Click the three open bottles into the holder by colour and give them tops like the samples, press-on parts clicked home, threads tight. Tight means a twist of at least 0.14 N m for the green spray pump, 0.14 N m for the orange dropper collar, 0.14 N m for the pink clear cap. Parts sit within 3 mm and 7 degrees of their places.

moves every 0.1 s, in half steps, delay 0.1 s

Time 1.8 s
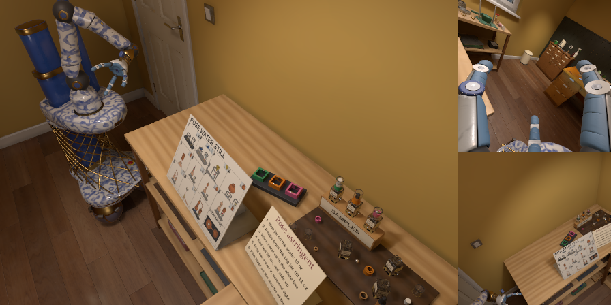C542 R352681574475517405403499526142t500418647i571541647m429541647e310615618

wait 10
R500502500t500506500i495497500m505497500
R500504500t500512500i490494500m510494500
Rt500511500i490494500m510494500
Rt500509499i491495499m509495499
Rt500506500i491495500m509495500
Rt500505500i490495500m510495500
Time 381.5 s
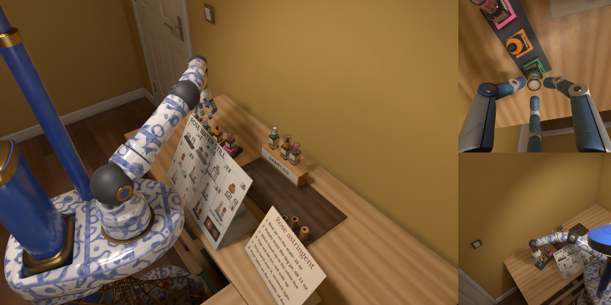C542 R462708540500600500401500517034t500475646i521513646m478513647e460630460

R500522498e510516498
R502528498e506514500
R502526500
R500518500m500499500
R500506500502498500500
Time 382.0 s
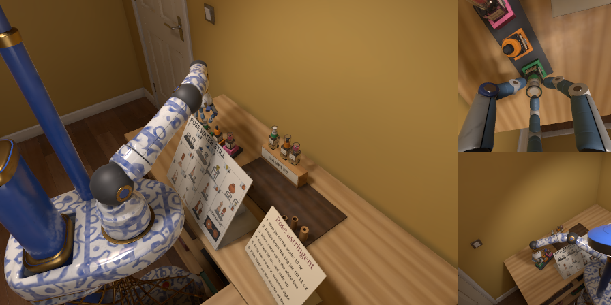C542 R462714540500600499401500517034t500476646i522513646m478513647e461634460

hold
R500498500500500500500
hold
hold
hold
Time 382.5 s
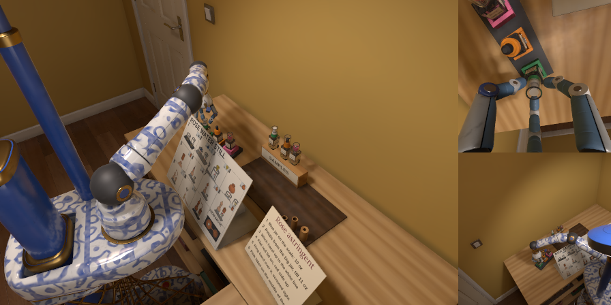C542 R462714540500600500401500517034t500476646i522513646m478512647e461633460

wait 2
Rt500504500i496498500m504498500
hold
Rt500504500i496498500m504498500
Rt500504500i496498500m505498500
Rt500499500i496498500m505498500
Rt500499500i496497500m501500500
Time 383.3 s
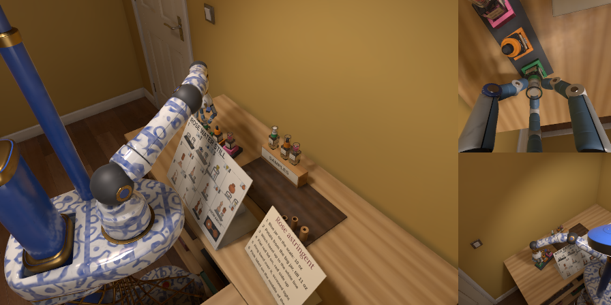C542 R462714540500600500401500517024t500480647i517510646m482510647e461633460

Rt500501500i499499500m502499499
Rt500505499i496497498m506497497
hold
Ri496498498
R500498500m505497498
R500496500
R500494500
R500492498
hold
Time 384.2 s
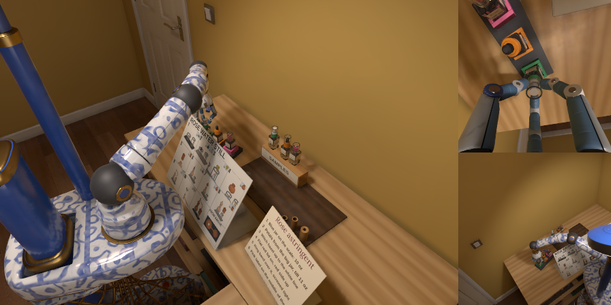C542 R462714540500600500401500517023t500480647i516509647m483510647e461633460

hold
R500496500
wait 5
Rt500502499i498499499m503499499
Rt500501500i499500500m500500501
Rt500499500i501500500m499500500
Rt500498500i502501500m498501500
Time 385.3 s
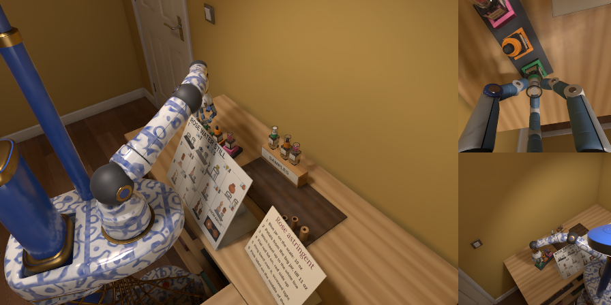C542 R462713540500600500401500517025t500479647i517510647m482511648e461633460

Rt500497500m498501499
Rt500497500i503502500m497502500
Rt500492500i507504500m493504500
Rt500490500i510506500m491505500
Rm493504499
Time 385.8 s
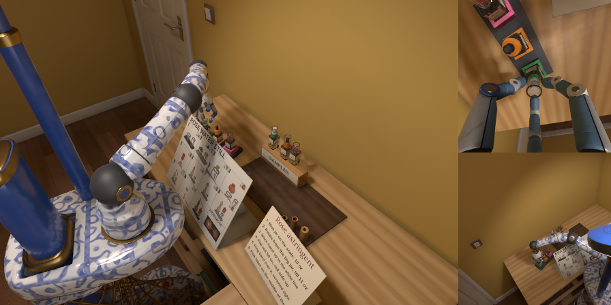C542 R462713540500600500401500517040t500471647i523513647m476514647e461633460

hold
hold
hold
R502484498502500500500
R502460496506502498500
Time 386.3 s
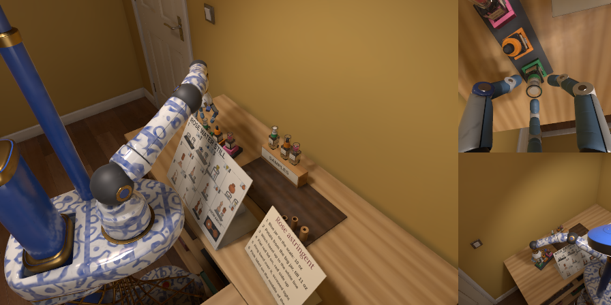C542 R462712540500600500401500517050t500467647i528517647m472516647e461632460

R514452482516508494500
R529466456530514487500
R547482431540518483500
R557490411538520483500
R560494401528520488500e514414396
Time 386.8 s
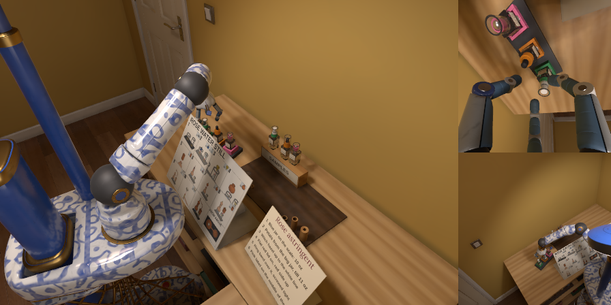C542 R471704528513596525405505530050t500467647i528517647m472516647e469609439

R564498399516518494500e510440410
R566504401504518500500e511460426
R568508403498520502500e509472436
R568512403498520502500e509478440
R568516403496520502500e511486444
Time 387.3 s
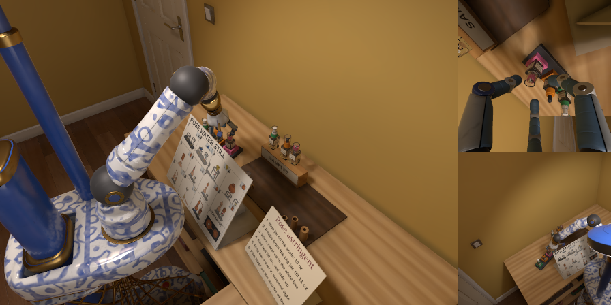C542 R489705503520594529412505546050t500467647i528517647m472516647e471598419

R568524405492520506500e521502452
R567536411480520514500e541530459
R563550419472520524500
R551568435470518528500
R537578451472514526500
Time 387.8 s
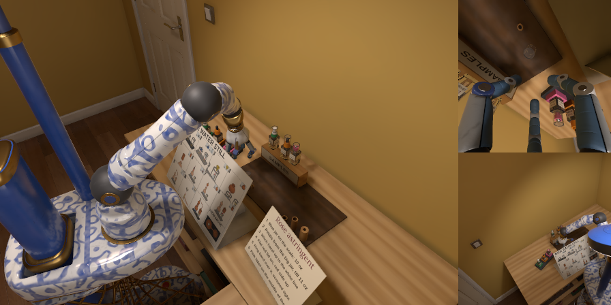C542 R505716480509599510421501561050t500467647i528517647m472516647e482607410

R522572474480510518500
R510556490490506510500
R502528498
hold
hold
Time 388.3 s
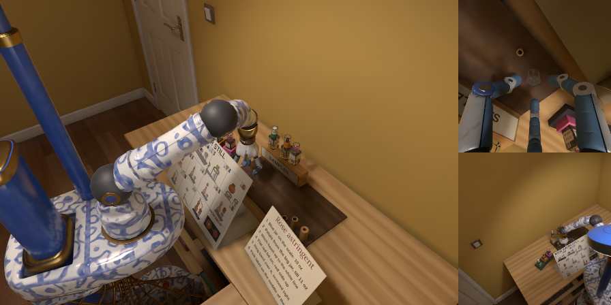C542 R508728476500600500423500564050t500467647i528517647m472516647e488618413

R500500500
R500500500
hold
hold
R500498494498500500500
R502496488
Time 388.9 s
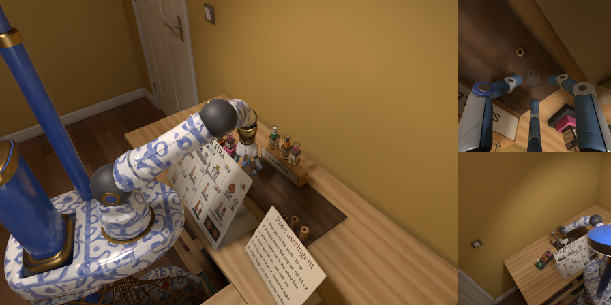C542 R508728476500600500423500564050t500467647i528517647m472516647e488617413

hold
hold
hold
hold
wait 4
R500516500t500507499i495497499m504498500
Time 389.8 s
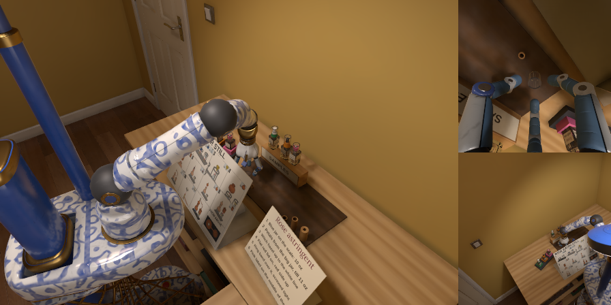C542 R508728475500600500423500564050t500467647i528517647m472516647e488617412

R500530500
R500532500i495497500m504498500
R500526498t500505500i496498500m504497500
R500518498t500504500i496498500m504497500
R500512500t500504500i496497500m504497500
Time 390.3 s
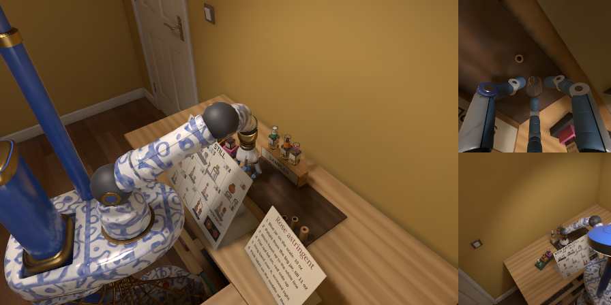C542 R508735475500600500423500564035t500476646i522513646m477513647e489621414

R500506500t500505500i496497500m504498500
Ri496498500m504498500
Rt500504500i496498500m504498500
Rt500505500i496498500m504498500
Rt500502500i500499500m501500500
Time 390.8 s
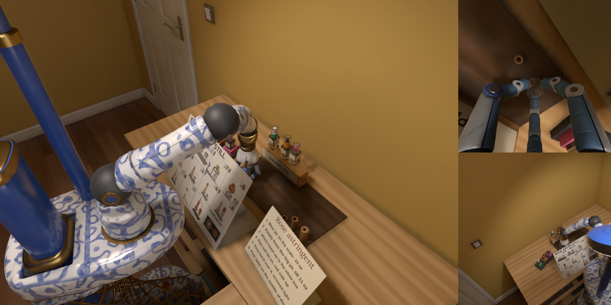C542 R508736475500600500423500564024t500481647i517510647m482510647e489621414

Rt500505498i493496497m507496497
Rt500510495i486492492m515491492
Rt500514492i480489488m520488488
Ri482489489m519489489
hold
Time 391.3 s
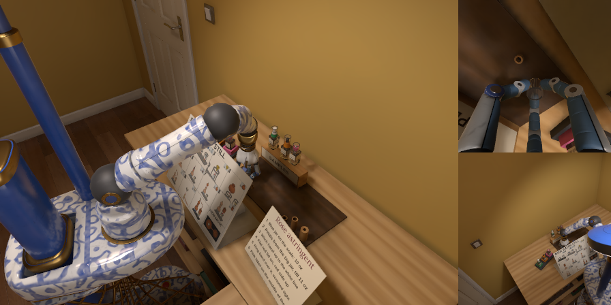C542 R508736475500600500423500564020t500483646i516510646m483509646e489621414

hold
R498472502502500498500t500513494
R494440506506498492500
R488412516514494484500e468426473
R478402528522490478500
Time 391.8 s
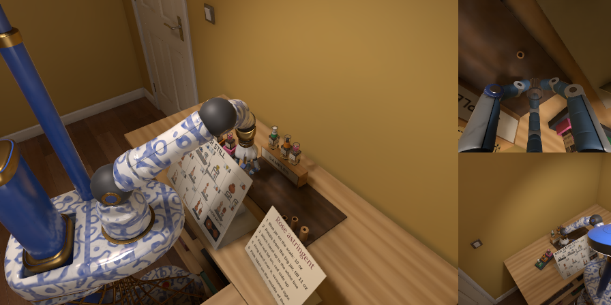C542 R507725476506600505422502563021t500483646i516509646m483509646e485612411

R467404547528486474500
R455414565530484473500
R447430581522484482500
R445442587512484490500
R446454595506482496500
